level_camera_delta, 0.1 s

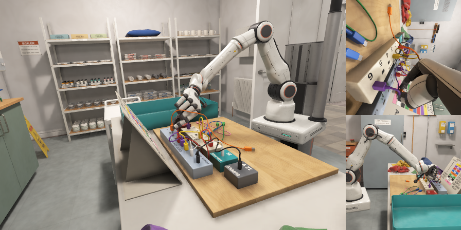R -8 278 783, -75 58 -33, 33 -11 -94, 0, tips 21 52 177, 23 82 179, 9 64 89, -14 61 79, -31 59 72. Base. Camera 388, -2 29 96, 100 6 0

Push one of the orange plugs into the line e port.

R501504501500500495499t501509497i501490497m500500500r500500500l501499501 B500500500
